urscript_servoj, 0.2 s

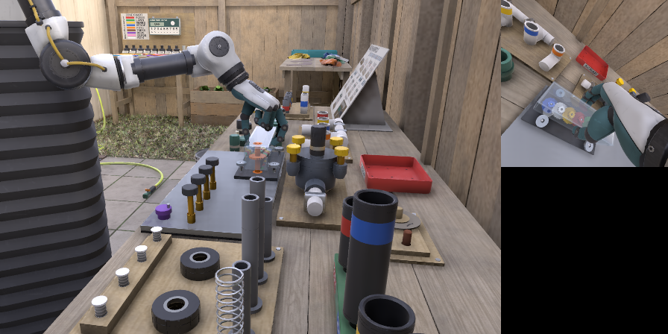R joints 11 11 86 -9 -65 34, 501 -360 82, 0 0 -100, 85 -53 0, 47, tips 15 14 125, 24 75 125, 6 76 126, -10 43 56, -22 42 51. Torso joints 450. Base. Camera 127 -1180 326, 36 87 -33, 92 -39 0
servoj([0.1976, 0.1987, 1.4944, -0.1523, -1.1424, 0.5934])
rq_move(131)
set_thumb([0.015, 0.014, 0.125])
set_index([0.024, 0.075, 0.125])
set_middle([0.006, 0.076, 0.126])
set_ring([-0.010, 0.043, 0.056])
set_little([-0.022, 0.042, 0.051])
set_torso([0.450])
set_base([0.000, 0.000, 0.0000])

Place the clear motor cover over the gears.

servoj([0.1959, 0.1959, 1.4712, -0.1568, -1.1179, 0.5984])
rq_move(170)
set_thumb([0.016, 0.033, 0.122])
set_index([0.022, 0.066, 0.124])
set_middle([0.006, 0.066, 0.123])
set_little([-0.021, 0.042, 0.051])
